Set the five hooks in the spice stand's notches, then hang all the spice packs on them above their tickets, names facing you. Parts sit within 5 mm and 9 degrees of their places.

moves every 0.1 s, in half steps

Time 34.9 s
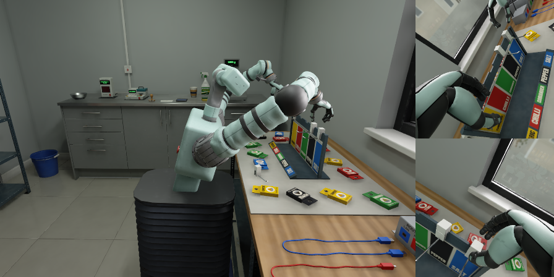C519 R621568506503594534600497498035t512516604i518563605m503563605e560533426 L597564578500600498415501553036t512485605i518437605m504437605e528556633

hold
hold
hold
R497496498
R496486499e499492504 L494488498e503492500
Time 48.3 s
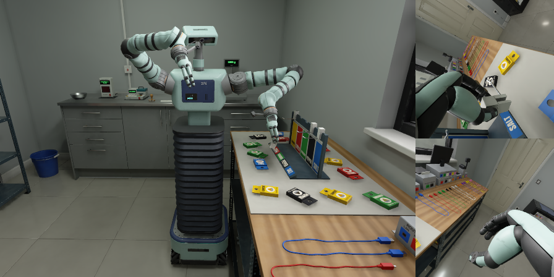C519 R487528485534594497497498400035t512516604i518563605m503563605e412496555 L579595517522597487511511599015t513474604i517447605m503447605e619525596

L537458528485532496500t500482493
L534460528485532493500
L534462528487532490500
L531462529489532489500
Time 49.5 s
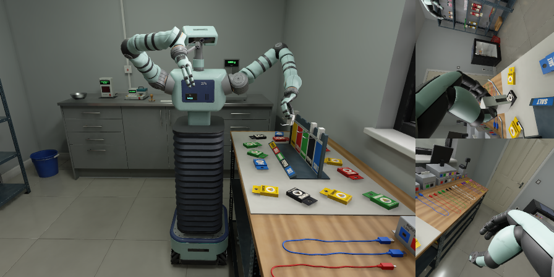C519 R486528485534594497497498400035t512516604i518563605m503563605e412496555 L600572533523582448579516560015t511474604i517447605m503447605e606497628

L532474527497532485500
L535482527498534486500
L538488529500534487500
L544492531503534490500
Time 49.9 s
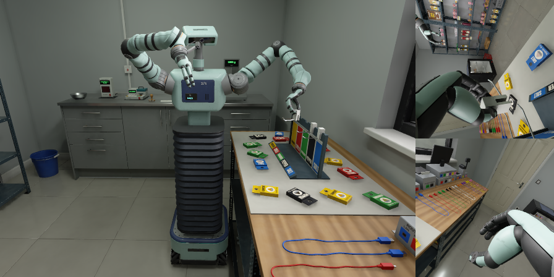C519 R486528485534594497497498400035t512516604i518563605m503563605e412496555 L608568538518579441592507537015t511475604i517447605m503447605e604495630

L547496534504534491500
L552496535506536492500
L552498535506534495500
L548504532505530496500
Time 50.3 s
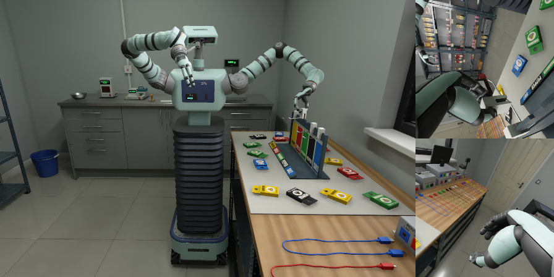C519 R487528485534594497497498400035t512516604i518563605m503563605e412496555 L618568545508580441599501515015t511475604i517447605m503447605e607497626

L542508527506524499500
L528510516504516501500
L514510508501508498500
L505506504
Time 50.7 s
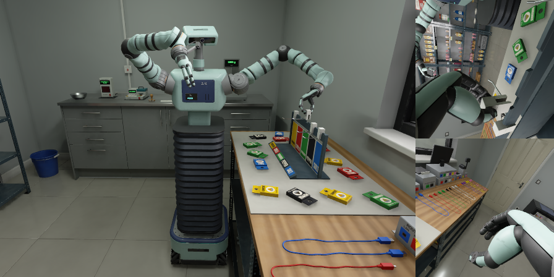C519 R487528485534594497497498400035t512516604i518563605m503563605e412496555 L626570549499582443600501499015t511475604i517447605m503447605e610501623

L499500504500500500500
L498496503
hold
hold
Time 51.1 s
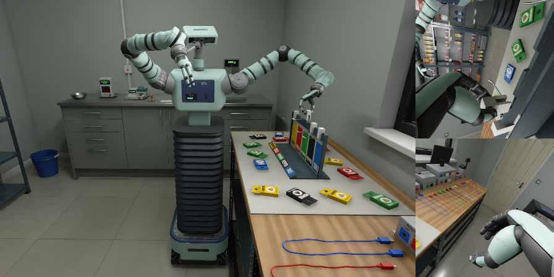C519 R486528485534594497497498400035t512516604i518563605m503563605e412496555 L627571550499582443600500498015t511475604i517447605m503447605e610501622

L498500503499502502500
L498504503498504506500
L498508503498504506500t503482494m500507496
L498512503498504506500
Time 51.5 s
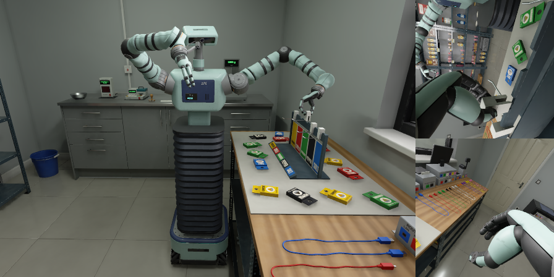C519 R487528485534594497497498400035t512516604i518563605m503563605e412496555 L627572550495582442600504496015t512475604i517447605m503447605e612503622

L499514502
L499516502
L498518503
L498520503
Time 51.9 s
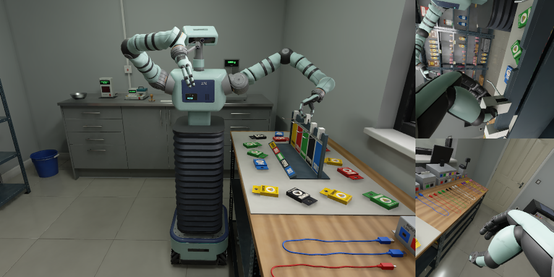C519 R487528485534594497497498400035t512516604i518563605m503563605e412496555 L627576550493581442600505495015t512475604i517448605m503447604e613505620

L498520503
L498518503t501486496i500510497m501504499
L498512503t500495499i500503499m500501500
L496504502t500501500i500499500m500499500
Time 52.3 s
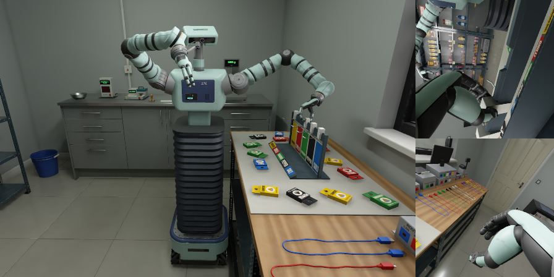C519 R487528485534594497497498400035t512516604i518563605m503563605e412496555 L627581550493581442600505495016t512475604i517447605m503447605e614507619

L496500502t500501500i500499500
Lt501502500i500498500m500498500
Lt501502500i500497500m500498500
Lt501505500i500493500m500494500
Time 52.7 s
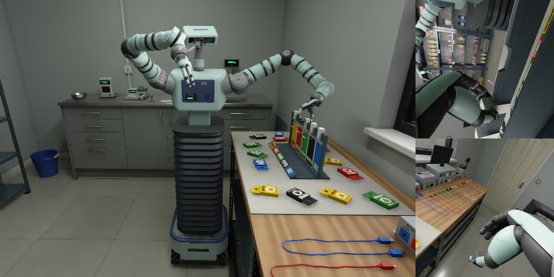C519 R486528485534594497497498400035t512516604i518563605m503563605e412496555 L627582550493581442600505495021t512478604i517445605m503445605e614507619

Lt500507500i500492500m500493500
hold
Lt500503500i501497500
Lm501498500
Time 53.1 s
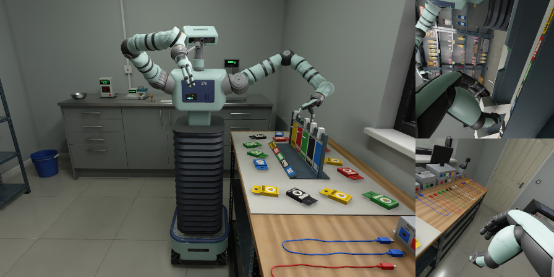C519 R486528485534594497497498400035t512516604i518563605m503563605e412496555 L627582550493581442600505495034t512484604i518437606m503438605e614507619

hold
L498494503
hold
L498496503
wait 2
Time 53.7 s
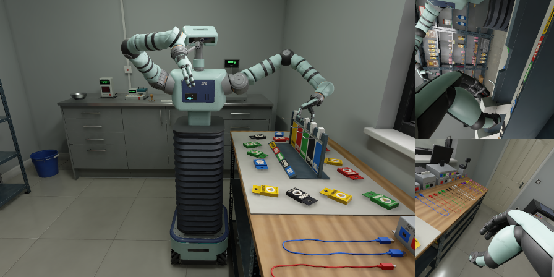C519 R487528485534594497497498400035t512516604i518563605m503563605e412496555 L627582550493581442600505495035t512484604i518437606m504437605e614507619

L498486503
L498476506
L501466511500504500500
L508460519501508498500
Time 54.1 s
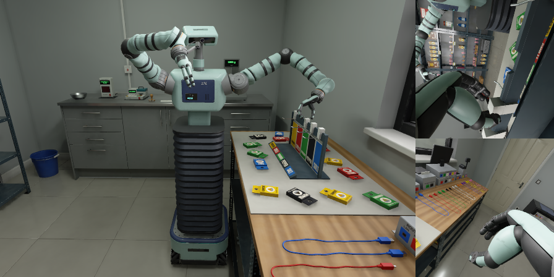C519 R486528485534594497497498400035t512516604i518563605m503563605e412496555 L627576551492581442600505493035t512484604i518437606m504437605e613505620

L517464531502516494500
L524470544504526491500t501502500i500498500m500498500
L530478553509530489500
L533484558509532489500
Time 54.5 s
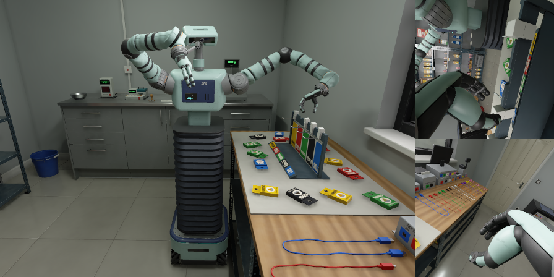C519 R487528485534594497497498400035t512516604i518563605m503563605e412496555 L633571561487584448597499474038t513486604i518436606m504435605e612504620

L537488561507534488500t500501500
L535494562508536486500
L532504560510536487500
L532512557510536487500
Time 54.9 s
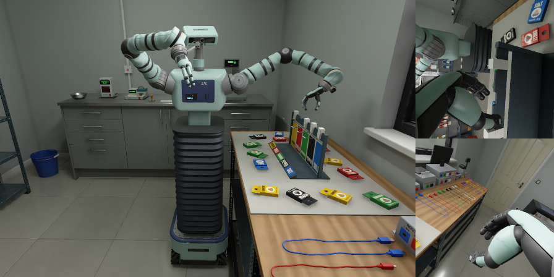C519 R486528485534594497497498400035t512516604i518563605m503563605e412496555 L641572574482589457586493450038t513486604i518435606m504435605e612504619

L530526553508536486500
L527538551508534486500
L525546547510534487500
L523552543510536487500
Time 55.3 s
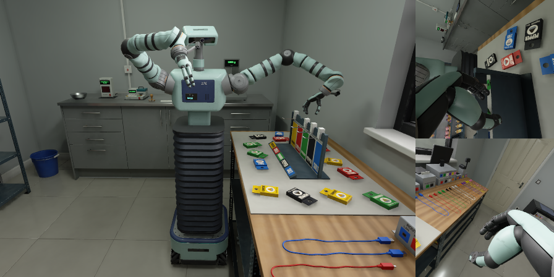C519 R487528485534594497497498400035t512516604i518563605m503563605e412496555 L647581585481593467569489429038t513486604i518435606m504435605e614507617

L522556540507536488500
L521556541507534488500
L523550545508534486500
L525542549508534486500
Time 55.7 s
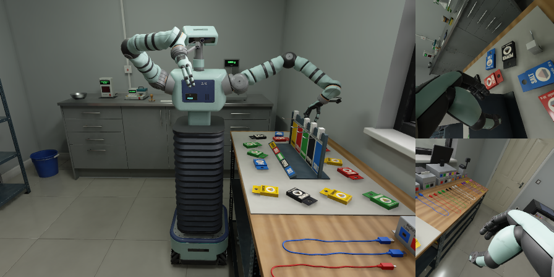C519 R487528485534594497497498400035t512516604i518563605m503563605e412496555 L653593594482596478547489412038t513486604i518435606m504435605e616510614

L528534552508534486500
L529530555508534486500
L529528557508534486500
L530524556508534486500
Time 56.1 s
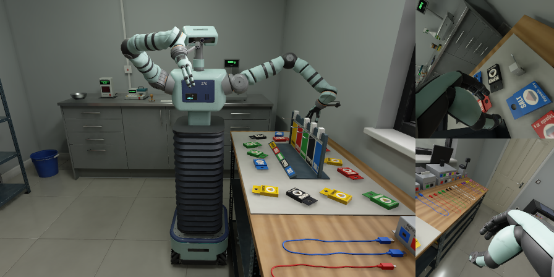C519 R486528485534594497497498400035t512516604i518563605m503563605e412496555 L660601606486598488521491403038t513486604i518435606m504435605e616511614

L530522556508534486500
L531522559508534486500
L531524559507534488500
L529524557507534488500
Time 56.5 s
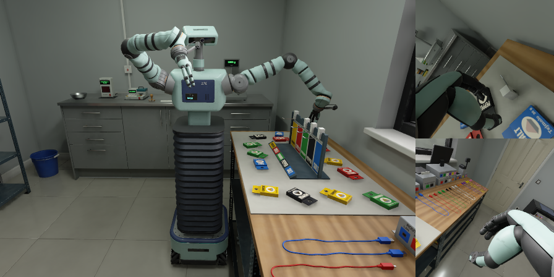C519 R486528485534594497497498400035t512516604i518563605m503563605e412496555 L667607619493600496495495400038t513486604i518435606m504435605e616511615

L525526549507530488500
L520528540506524489500
L512526527503516492500
L506520515501508496500
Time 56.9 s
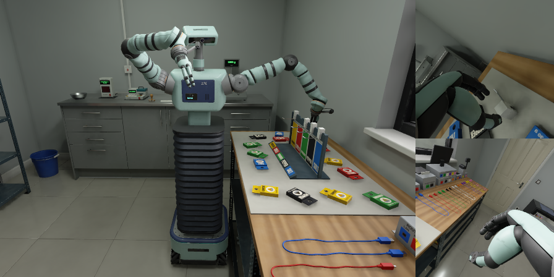C519 R487528485534594497497498400035t512516604i518563605m503563605e412496555 L672613626499600500479500402039t513486604i518435606m504435605e618514614

L501510508
hold
hold
L499502502
L499512502501498498500
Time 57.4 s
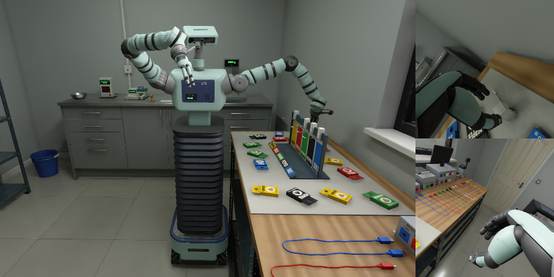C519 R486528485534594497497498400035t512516604i518563605m503563605e412496555 L672615627499600500478500402039t513486604i518435606m504435605e618515614

L499522502501496498500
L499530502500494500500t500497500i500503500m500502500
L499528502t500495500i500506500m500504500
L497524500498496499500t500495500m500504500
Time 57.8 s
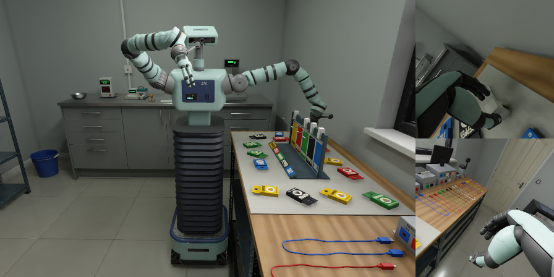C519 R487528485534594497497498400035t512516604i518563605m503563605e412496555 L672621627500600501482500402034t513484604i518438606m504436605e620521612

L499516502t500495500i500506500m500504500
L498508503t500496500i500506500m500504500
Lt500496500i500506500m500504500
Lt500496500i500506500m500504501
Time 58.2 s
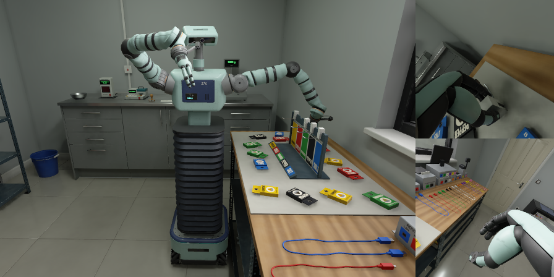C519 R486528485534594497497498400035t512516604i518563605m503563605e412496555 L672624627500600500483500401023t513479605i518445606m504441605e621523612

Lt500496500i500506500m500504501
Lt500496500i500506500m500505500
Lt500501500i500501500m500506500
Li500500499m500506500
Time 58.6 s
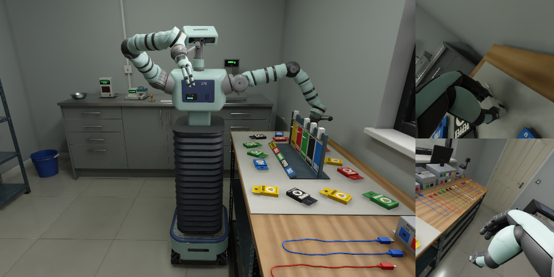C519 R486528485534594497497498400035t512516604i518563605m503563605e412496555 L672624627500600500483500401018t513478605i518448607m504447606e621523612

Lt500497500i500502499m500501500
Lt501489498i499509498m500501499
L499496502t501481495i499513496m500502498
L499488502t502478492i499516494m500506497
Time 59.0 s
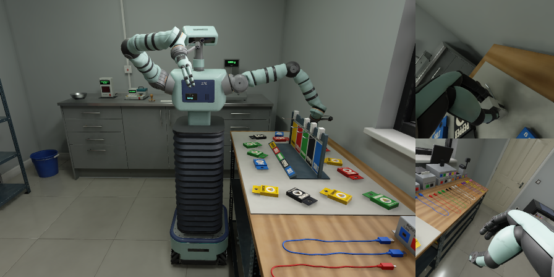C519 R486528485534594497497498400035t512516604i518563605m503563605e412496555 L672624627500600500483500402016t513477605i518450606m504448606e621523612

L497476500
L492462494500496500500i499516494m500507497
L487452487500488500500
L477450477500480500500
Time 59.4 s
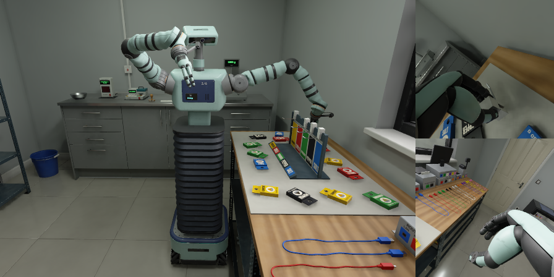C519 R487528485534594497497498400035t512516604i518563605m503563605e412496555 L671617625500600500487500401015t512477604i519450606m504448605e619517613

L468450466500472500500
L463452459500466500500
L461454455500462500500
L460454454500462503500
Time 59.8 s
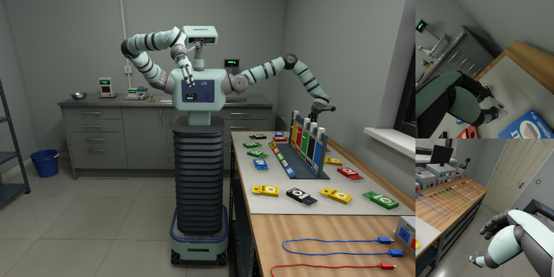C519 R486528485534594497497498400035t512516604i518563605m503563605e412496555 L664607616501600500511500401015t512477604i519450606m504448605e617512614

L458454456500462503500e496490509
L462450458500462500500
L465444463500462500500
L468438466499460502500
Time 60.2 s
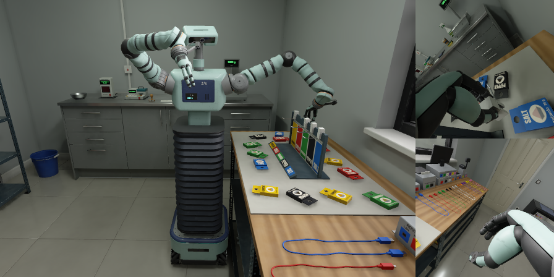C519 R487528485534594497497498400035t512516604i518563605m503563605e412496555 L657598608501600501535501406015t512477604i519450606m504448605e615508616

L473432469499460502500
L477424475499462502500
L477418477499462502500
L477416477500462500500
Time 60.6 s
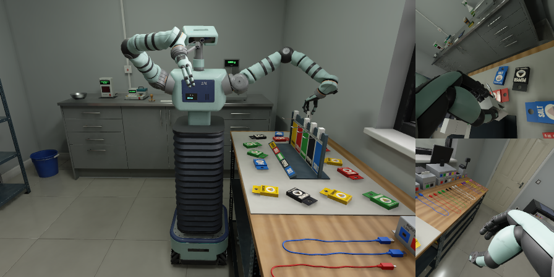C519 R487528485534594497497498400035t512516604i518563605m503563605e412496555 L651581600500600500563500423015t512477604i519450606m504448605e612502617

L477418477500462500500
L474428475499462502500
L472440468499462502500
L465460460502462501500t504479493i498517493
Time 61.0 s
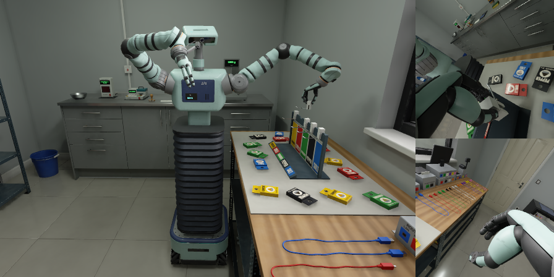C519 R486528485534594497497498400035t512516604i518563605m503563605e412496555 L645565594500600500583500444015t512477604i519450606m504448605e608498618

L460478457502462501500
L456492452499462502500
L453502446497462500500
L451508445499462502500e507514513
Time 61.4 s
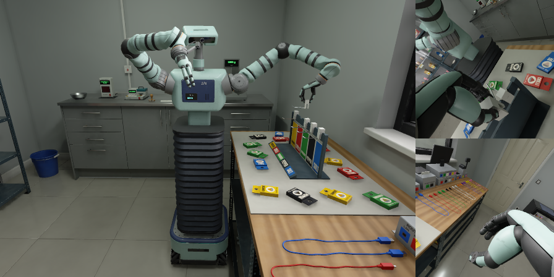C519 R487528485534594497497498400035t512516604i518563605m503563605e412496555 L637563583500600501595500470015t513477604i519450606m504448605e608497619

L452512448499464502500
L460518454500468500500
L470522464498472499500
L481522478497482500500
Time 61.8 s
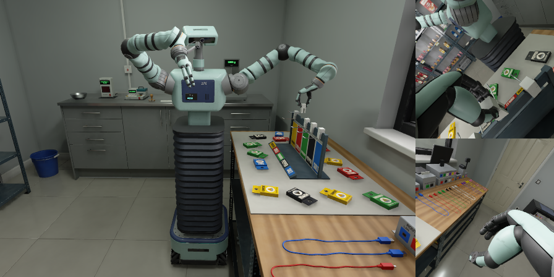C519 R486528485534594497497498400035t512516604i518563605m503563605e412496555 L628568572500600501600500494015t513477604i519450606m504448605e609500621

L493518490497490500500m500505498
L497508498
L497500500
hold
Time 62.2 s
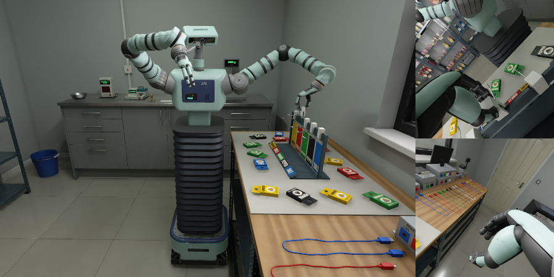C519 R487528485534594497497498400035t512516604i518563605m503563605e412496555 L627570570500600500600500498015t513477604i519450606m503448605e610501620

hold
L496500502502498501500
L495502504503496502500
L495506504504494501500
L496508502504494501500
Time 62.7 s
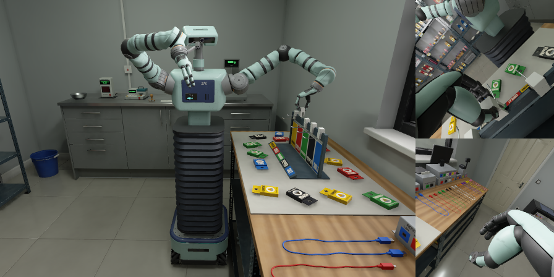C519 R487528485534594497497498400035t512516604i518563605m503563605e412496555 L627572570498600502600501501015t513477604i519450606m503448605e610501620

L496510502
L496512502
L496514502
L498514503500498500500
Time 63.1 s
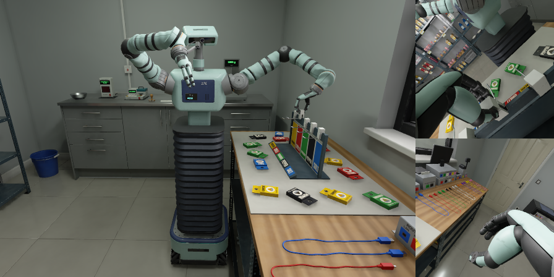C519 R487528485534594497497498400035t512516604i518563605m503563605e412496555 L627575570498600503600502502015t513477604i519450606m503448605e611502619

L498516503
L498518503500500500500
L498516503
L496512502t502484496i498513495m500504499
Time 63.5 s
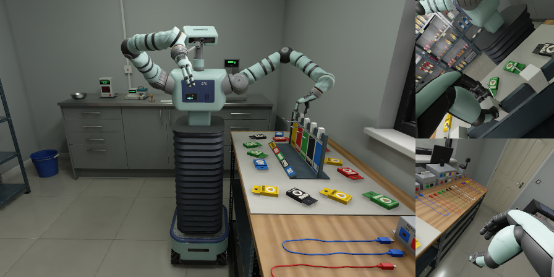C519 R487528485534594497497498400035t512516604i518563605m503563605e412496555 L627579570498600504600502503015t513477604i519450606m503448605e612504618

L497508500t501495499i499505499m500501500
L496504502t500501500i500499500m500499500
L498500503t500501500i501499500m500498500
Lt500501500i501498500m500498500
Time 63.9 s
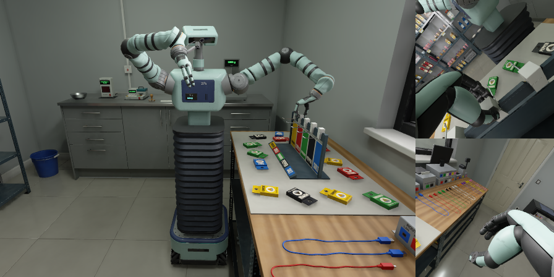C519 R486528485534594497497498400035t512516604i518563605m503563605e412496555 L626581570498600504600502503019t513479605i519449606m503447605e613504618

Lt500501500i500497500m500497500
Lt500505500i500493500m500494500
Lt500508500i499488499m500491500
Lt500505500i499490499
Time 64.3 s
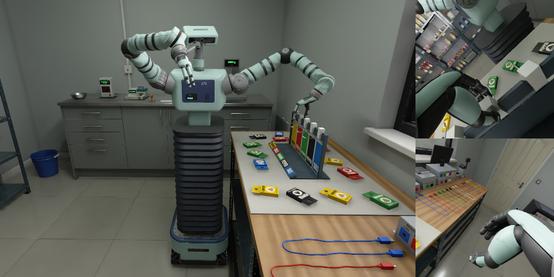C519 R487528485534594497497498400035t512516604i518563605m503563605e412496555 L627581570498600504600502503029t513483605i519442606m503442605e613504618

Lt500502500i499494499
Lt500499500
hold
L498488503
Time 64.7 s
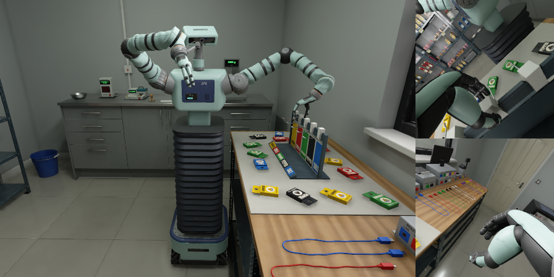C519 R486528485534594497497498400035t512516604i518563605m503563605e412496555 L627581570498600504600502503036t513485605i518437605m503437605e613504618

L499476502
L505466496498496499500
L513462490497492498500
L529466475492484497500
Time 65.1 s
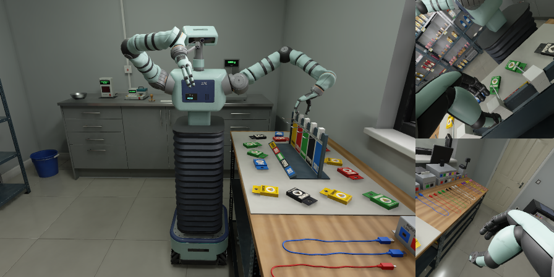C519 R486528485534594497497498400035t512516604i518563605m503563605e412496555 L628575569499600502600501506035t513485605i518437605m503437605e612503619

L543474460489476494500t500502500i500498500m500497500
L553484450489470491500t500508500i500493500m500492500
L560490445487468490500t500513500i500487500m500487500
L563494445487468490500t500516500i500485500m500485500
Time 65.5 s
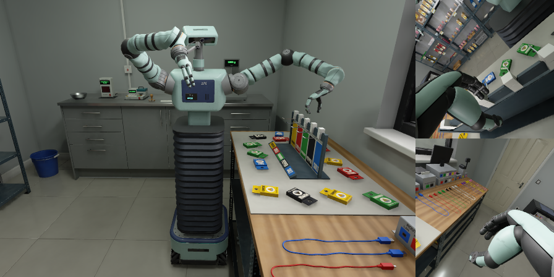C519 R487528485534594497497498400035t512516604i518563605m503563605e412496555 L640572558504600495596497526048t513491605i518430605m503430606e615507615

L560496445484466491500
L555506449486466489500
L547518455486466489500
L537540465486466489500
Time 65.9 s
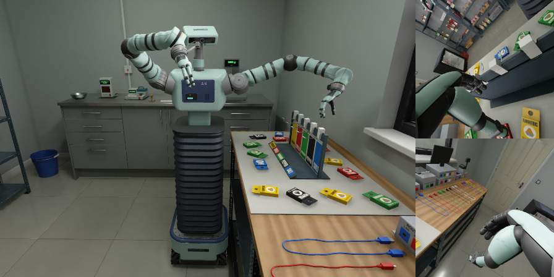C519 R487528485534594497497498400035t512516604i518563605m503563605e412496555 L653574546513598487587495550070t513503605i518420605m503420605e618514610

L528560473486466489500
L523574480486466489500
L519580482486466489500
L518582483486466489500
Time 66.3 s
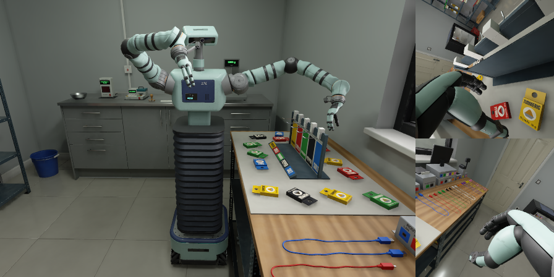C519 R486528485534594497497498400035t512516604i518563605m503563605e412496555 L659589540523596482571496570071t513503605i518420605m503419605e619517609

L518582483486466489500
L516582482486466489500
L515582484487468490500
L514580488489470491500
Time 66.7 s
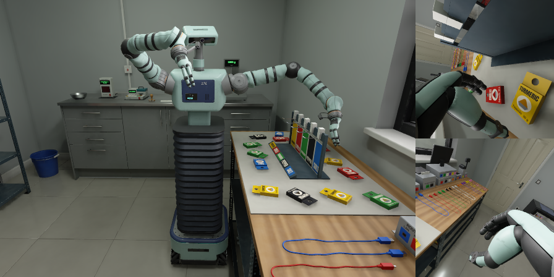C519 R486528485534594497497498400035t512516604i518563605m503563605e412496555 L663605536533592480554499584071t513503605i518420605m503419605e621525606

L510572490490476493500
L506554495495484494500
L503534500496490495500
L499516502
